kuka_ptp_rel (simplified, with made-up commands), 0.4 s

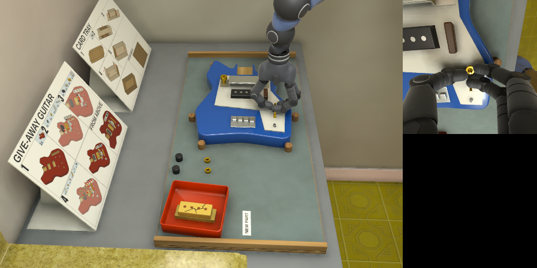R joints 122 46 -123 116 -73 15 -32, 685 -288 60, -1 0 -100, -99 -14 1, 3, tips 0 -16 159, 15 15 161, -15 3 157. Torso joints 548. Base. Camera 490 762 911, 29 -68 -67, -93 -35 -5

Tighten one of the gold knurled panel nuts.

PTP_REL {A1 -0.33, A2 0.10, A3 0.45, A4 -0.23, A5 -0.31, A6 0.02, A7 9.72}
GRIP(0.0)
